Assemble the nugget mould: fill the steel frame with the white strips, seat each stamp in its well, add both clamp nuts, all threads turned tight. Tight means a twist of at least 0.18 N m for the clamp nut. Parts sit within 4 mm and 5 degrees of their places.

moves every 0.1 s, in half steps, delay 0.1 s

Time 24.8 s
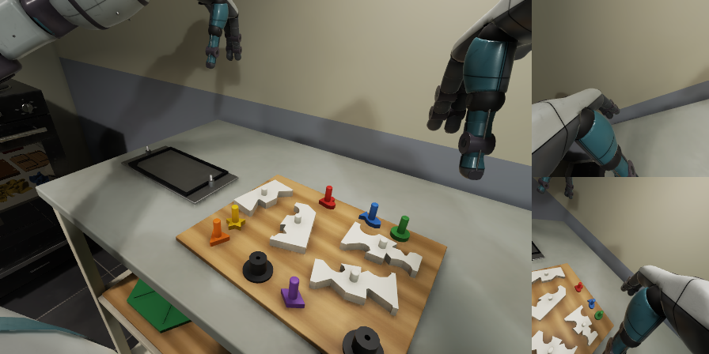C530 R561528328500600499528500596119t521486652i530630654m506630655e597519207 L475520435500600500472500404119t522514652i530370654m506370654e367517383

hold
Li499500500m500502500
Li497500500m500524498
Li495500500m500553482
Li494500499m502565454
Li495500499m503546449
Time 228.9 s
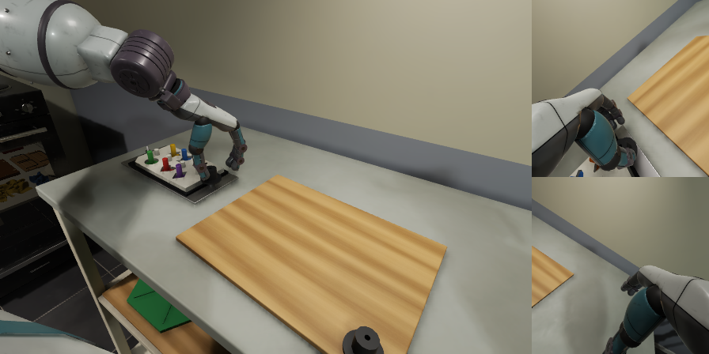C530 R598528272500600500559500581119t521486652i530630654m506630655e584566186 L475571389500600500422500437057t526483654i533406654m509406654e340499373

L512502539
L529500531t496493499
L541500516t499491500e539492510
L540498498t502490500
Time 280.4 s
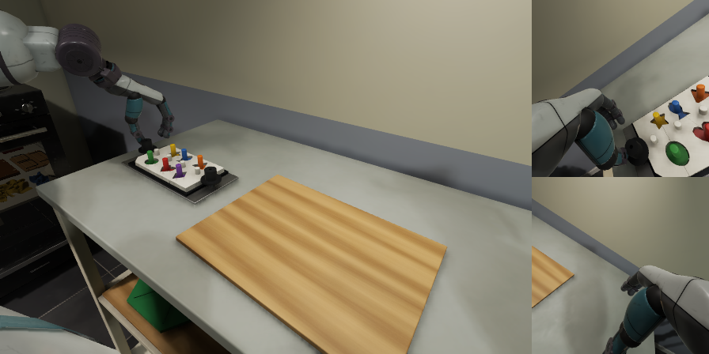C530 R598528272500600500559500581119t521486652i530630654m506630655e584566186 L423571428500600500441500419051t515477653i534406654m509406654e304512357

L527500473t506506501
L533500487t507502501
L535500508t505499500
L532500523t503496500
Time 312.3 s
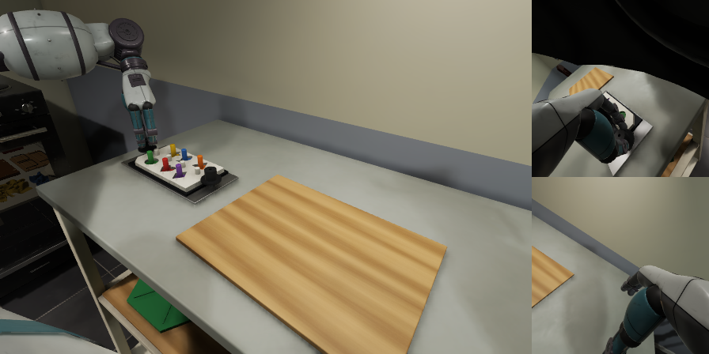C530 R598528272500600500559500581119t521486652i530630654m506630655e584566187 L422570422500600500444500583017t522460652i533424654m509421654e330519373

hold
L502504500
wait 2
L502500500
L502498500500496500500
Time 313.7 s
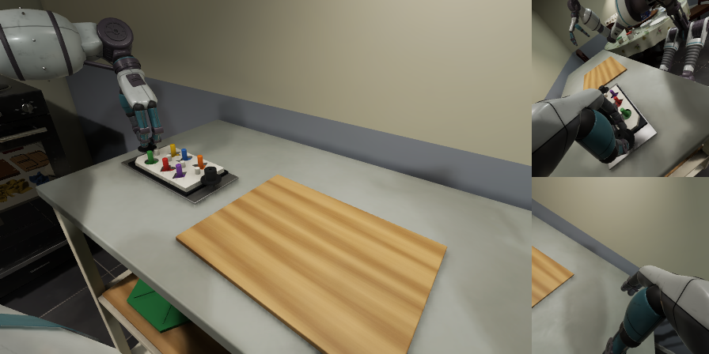C530 R598528272500600500559500581119t521486652i530630654m506630655e584566186 L422570421500600500426500568017t522460652i533424654m509421654e323518370

L500500500
L500500500500496500500
L500500500500472500500
L500500500500444500500
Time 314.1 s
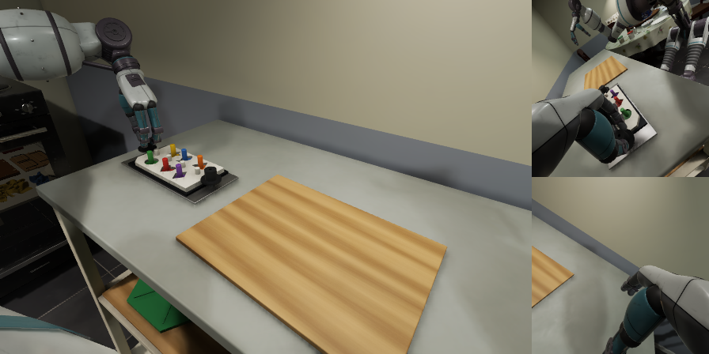C530 R598528272500600500559500580119t521486652i530630654m506630655e584566186 L422570421499600500421500562017t521460652i533424654m509421654e321519369

L500500500502430498500e439492464
L500500500502428498500
L500500500502426498500
L500500500502426498500e444484458
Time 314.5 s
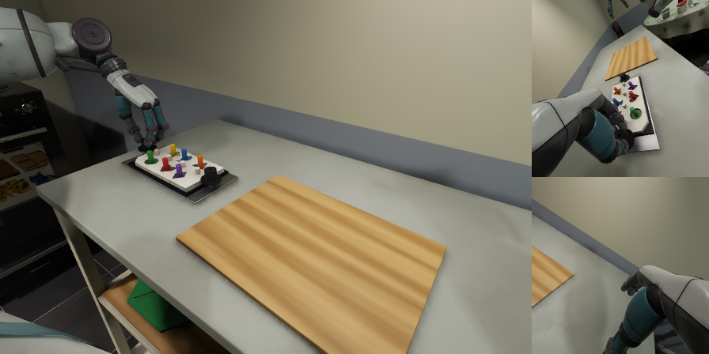C530 R598528272500600500559500581119t521486652i530630654m506630655e584566187 L422570421499600499400499509016t521460652i533424654m509421654e310517361

L500500500502426498500
L500500500502428498500e461470464
L500502500502430498500
L500502500502430498500
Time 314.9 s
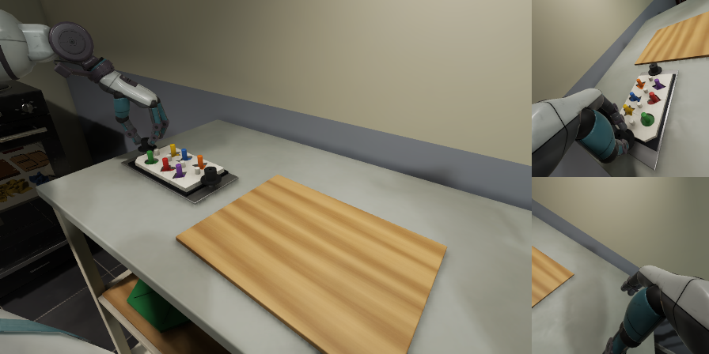C530 R598528272500600500559500580119t521486652i530630654m506630655e584566186 L422570421499600499406499465016t521460652i533424654m509421654e302511354

L502502500502430498500
L502500500502432498500e495492493
L500500502502452498500
L500500502
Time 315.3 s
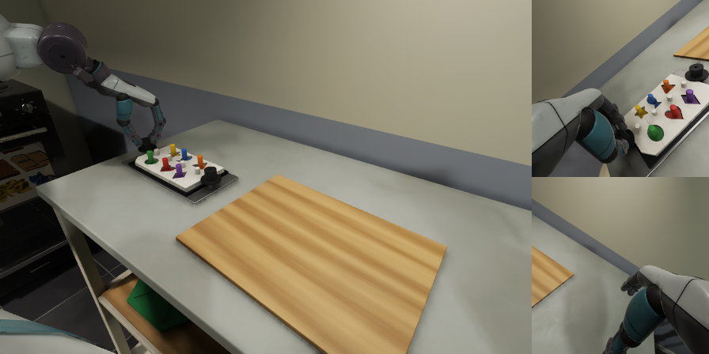C530 R598528272500600500559500581119t521486652i530630654m506630655e584566186 L422570421500600500431500428016t521460652i533424654m509421654e300509352

hold
hold
L500500502500472502500
L500498502500442502500
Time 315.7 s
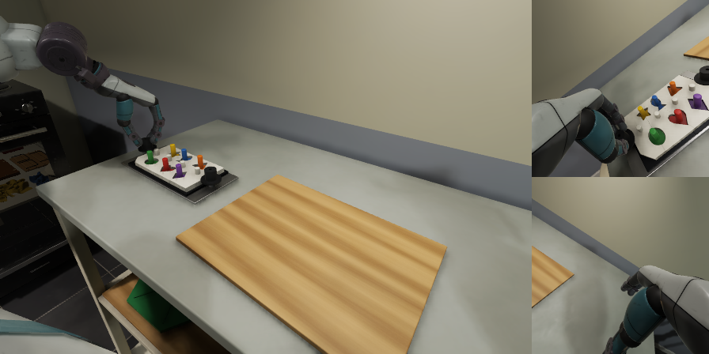C530 R598528272500600500559500581119t521486652i530630654m506630655e584566186 L422570421500600500437500422016t521460652i533424654m509421654e301509353

L500498502500428500500
L500500502502426500500
L500500502502426502500e551474533
L502500502502426502500
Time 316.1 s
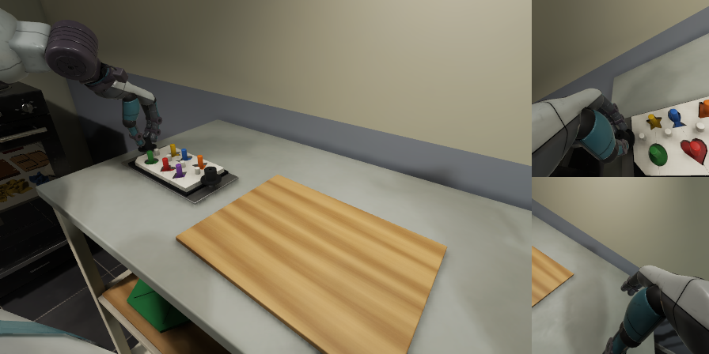C530 R598528272500600500559500580119t521486652i530630654m506630655e584566186 L422570421501600500484500401017t521460652i533424654m509421654e308506358

L502500502500426502500
L500502500500432502500e565478537
L500502500500456504500
hold
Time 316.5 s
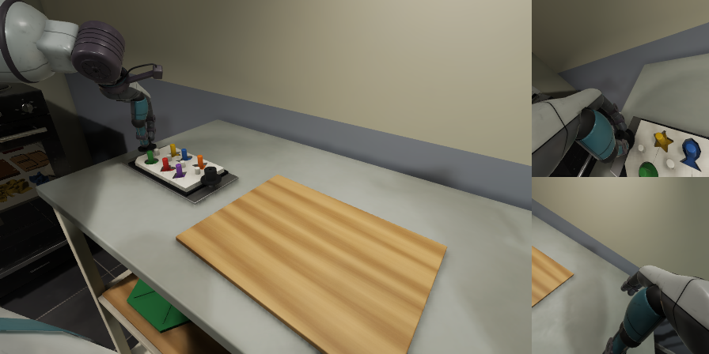C530 R598528272500600500559500580119t521486652i530630654m506630655e584566186 L422569421501600500529500404016t521460652i533424654m509421654e318502364

hold
L498500500500500502500
hold
hold
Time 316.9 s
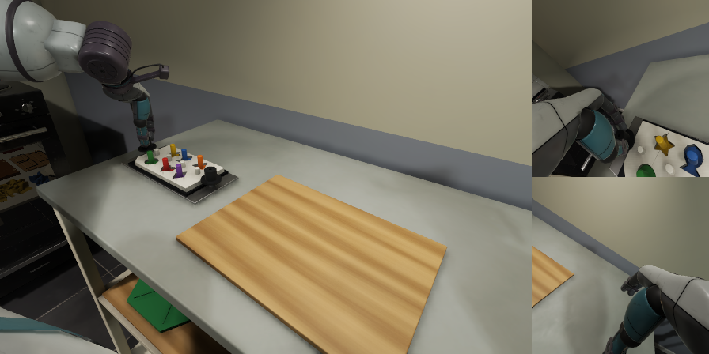C530 R598528272500600500559500580119t521486652i530630654m506630655e584566186 L422569421500600500530500405016t521460652i533424654m509421654e320501364

L498502502
L498504502
L498506502
hold
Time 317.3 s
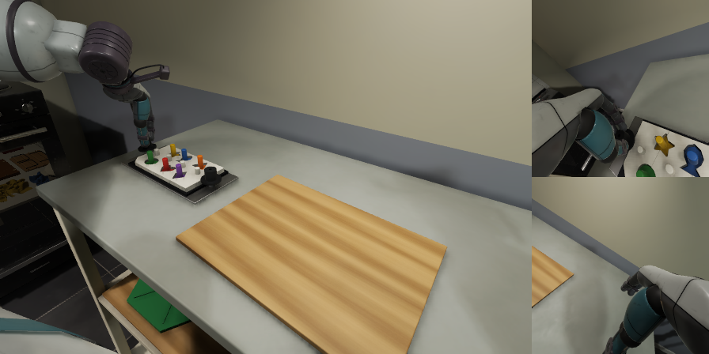C530 R598528272500600500559500580119t521486652i530630654m506630655e584566186 L422570421500600500530500405016t521460652i533424654m509421654e320502365

L498506502
L496508502
hold
hold
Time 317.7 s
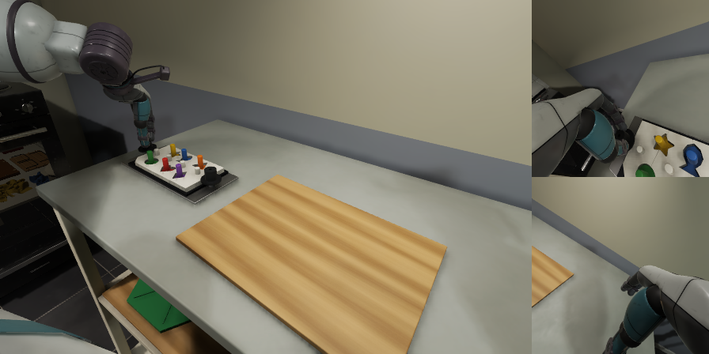C530 R598528272500600500559500580119t521486652i530630654m506630655e584566186 L422570421500600501530501405016t521460652i533424654m509421654e320502365

hold
L496508502498526500500
L496508502498550500500e450514473
L494506501500564500500e443516466
L494506501500560500500
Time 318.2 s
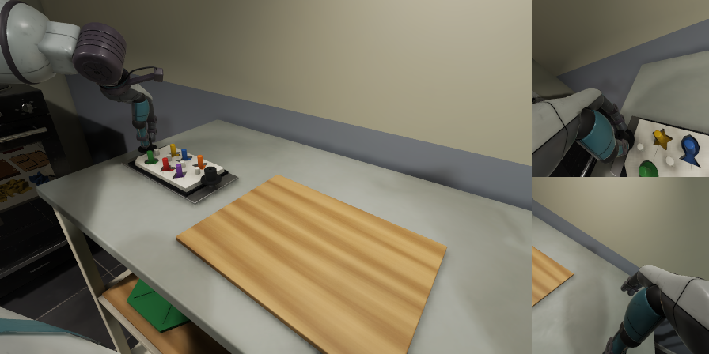C530 R598528272500600500559500581119t521486652i530630654m506630655e584566186 L422570421500600500509500400016t522460653i533424654m509422653e313503361

L496506502498540498500
L496506504498516498500
hold
hold
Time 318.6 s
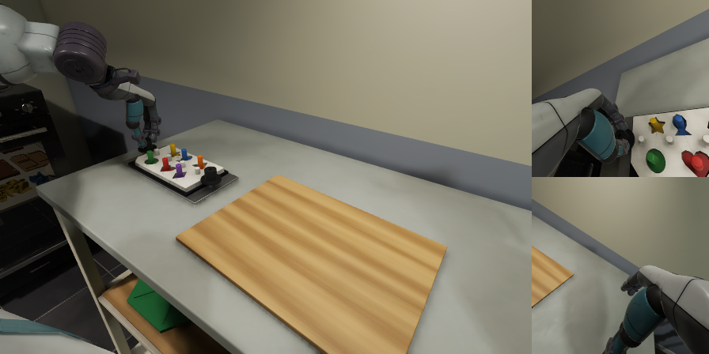C530 R598528272500600500559500580119t521486652i530630654m506630655e584566186 L422570421500600500485500401016t522460653i533424654m509422653e309505358

Lt499490498i499504499m500505499
Lt500501500i500501500m500501500
Li500499500m500499500
L496506502
Lt499499500i500499500m500498500
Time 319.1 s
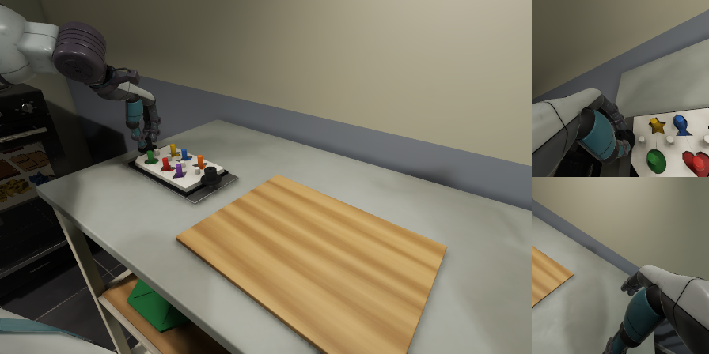C530 R598528272500600500559500581119t521486652i530630654m506630655e584566186 L422570421500600500486500401020t523463653i534423654m509421653e308506358

Lt499500500i500499500m500498500
Lt499504499i500495500m500495500
Lt499509500i500489500m500491501
Lt498514500i500487500m500488501
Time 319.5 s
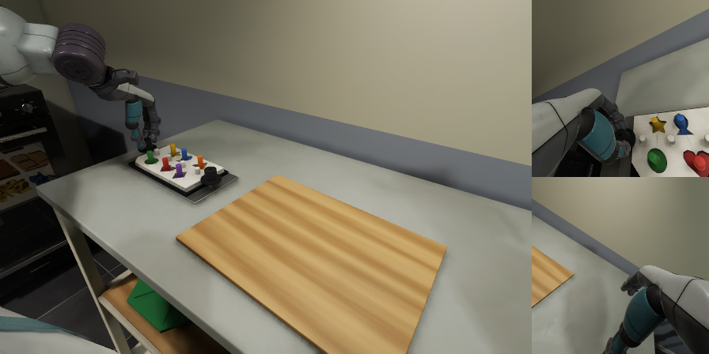C530 R598528272500600500559500581119t521486652i530630654m506630655e584566186 L422571421500600500486500401027t523466653i534419654m509417653e308506358

Lt499511500i500489500m500489500
Lm500494500
Lt500502500m500498500
hold
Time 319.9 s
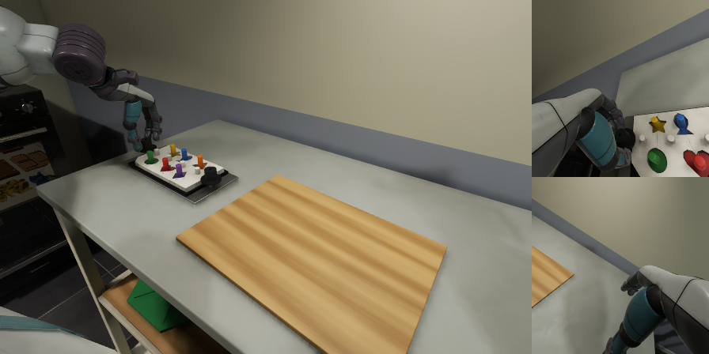C530 R598528272500600500559500580119t521486652i530630654m506630655e584566186 L422571421500600500485500401052t521478653i534406654m509405654e308506358

hold
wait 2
L500500500500508500500
L500500500500520500500
L500500500500530500500
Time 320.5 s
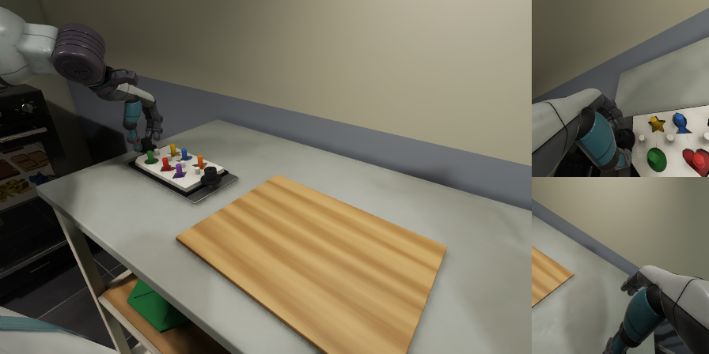C530 R598528272500600500559500580119t521486652i530630654m506630655e584566186 L422571421500600500479500402052t521478653i534406654m509405654e307506357

L500500502500534500500
L502500504500534500500e485504488
L505502507500534500500
L507500509500534498500
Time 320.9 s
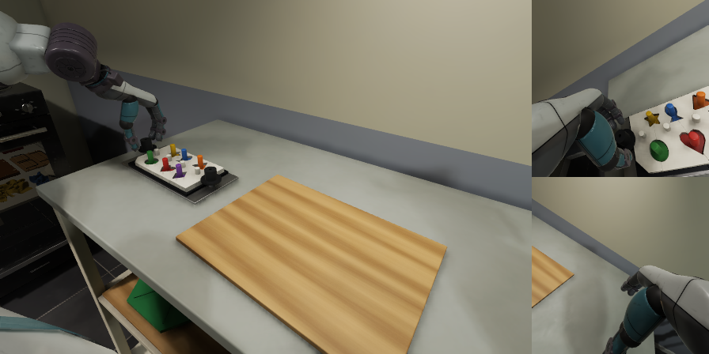C530 R598528272500600500559500581119t521486652i530630654m506630655e584566186 L423571422499600500456500410052t521478653i534406654m509405654e304508355

L507500509498534498500
L504500519498526498500
L499502534
L502502542e515498512
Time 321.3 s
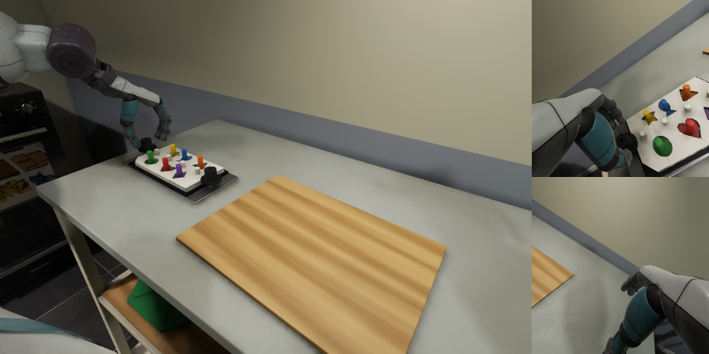C530 R598528272500600500559500580119t521486652i530630654m506630655e584566186 L423571426500600500441500419053t521480653i534406654m509405654e304510356

L508500541500500500500e522494516
L521500534t500495500e530492521
L534500526t502492500
L539500510t504491500
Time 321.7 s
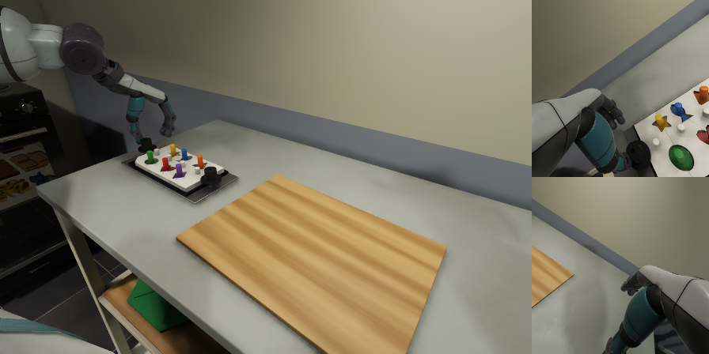C530 R598528272500600500559500581119t521486652i530630654m506630655e584566187 L426571433500600499440499420057t516483653i534406654m509405654e309508359

L541500490t507491500
L531500473t510495500
L516502461t510501500
L496502457t507506501
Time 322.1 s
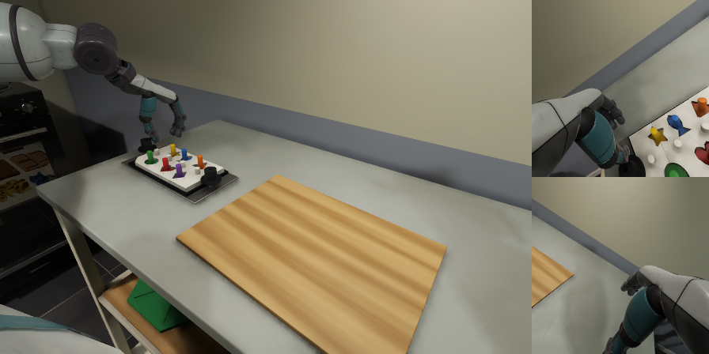C530 R598528272500600500559500580119t521486652i530630654m506630655e584566186 L432571430500600500440500420043t524469652i534406654m509405654e312508361

L480502464t503508501e474500481
L468500477t499507501e470496477
L463500492t497506500
L467502509t495504500
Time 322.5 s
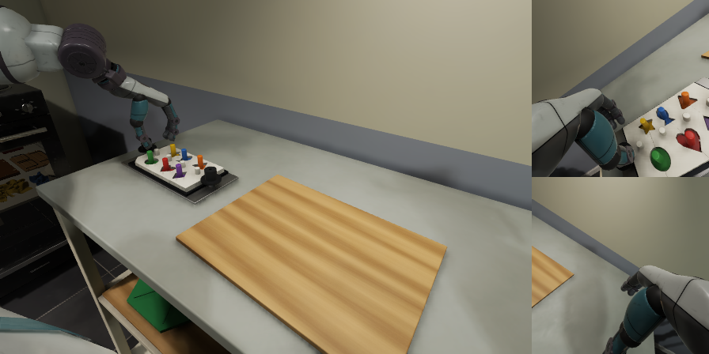C530 R598528272500600500559500580119t521486652i530630654m506630655e584566186 L427571424500600500441500419051t528478653i534406654m509405654e306508357

L473502525t493503500
L486502535t492500500
L502502540t493497500
L519502534t495493500
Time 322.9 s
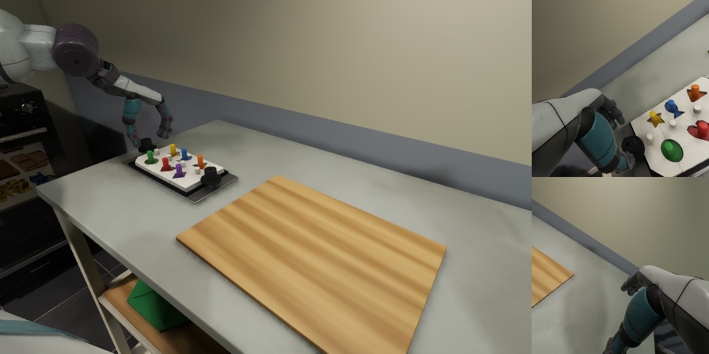C530 R598527272500600500559500581119t521486652i530630654m506630655e584566186 L424571430500600500441500419059t520486653i534406654m509405654e306509357

L534500526t499492500
L539500508t502491500
L539498492t506491500e523490514
L531500475t509494500e513490507
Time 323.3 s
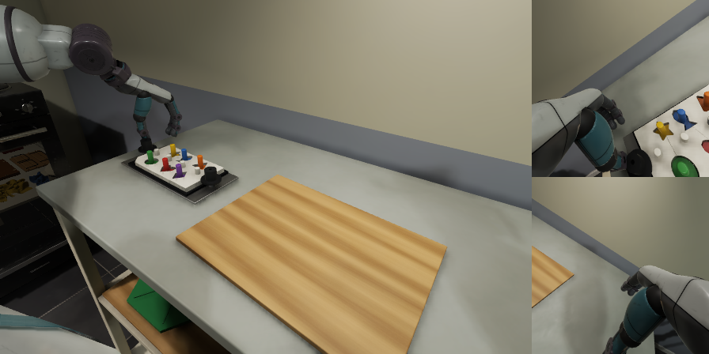C530 R598528272500600500559500581119t521486652i530630654m506630655e584566187 L430571433500600500440500420048t513474652i534406654m509405654e311508361

L518500462t510500501e498494498
L500502458t509506501e483498488
L480504462t506509501e474502481
L466504476t502511501
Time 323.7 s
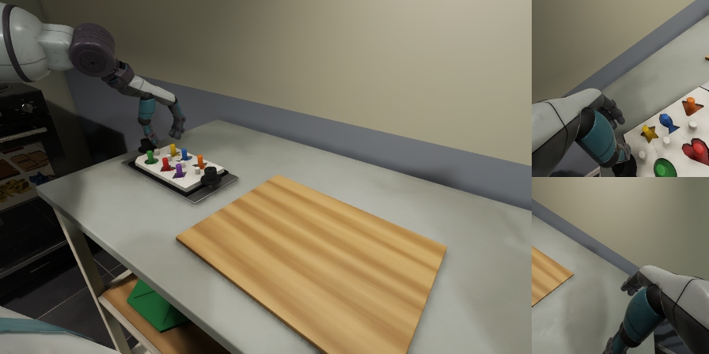C530 R598528272500600500559500580119t521486652i530630654m506630655e584566186 L431571426500600500440500420045t527471653i534406654m509405654e310507359

L461502492t498510501
L465500509t496507500
L474502523t494503500
L489502533t494500500
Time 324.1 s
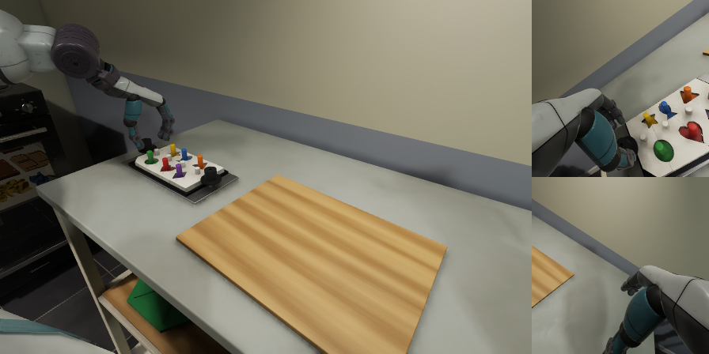C530 R598528272500600500559500581119t521486652i530630654m506630655e584566186 L424571426500600500441500419057t525483653i534406654m509405654e305509356

L504502539t495498500
L519500534t497494500e526492519
L532500525t500492500e532486521
L539498508t503490500
